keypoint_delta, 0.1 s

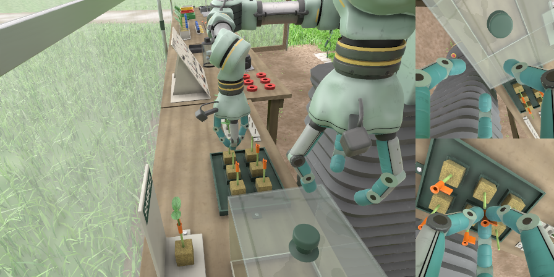R 38 404 604, 0 100 0, -7 0 100, 5, tips 0 -10 146, 9 5 146, -10 5 146. L 153 250 273, 0 100 0, -100 0 -9, 54, tips 0 35 147, 30 -18 147, -31 -17 147. Base. Camera 539, -4 54 84, 100 7 0

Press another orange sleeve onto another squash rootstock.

R500503500499501506500501495t500505498i494497497m505497497 L500500501495500500504499500t500500500i500500500m500500500 B500500500
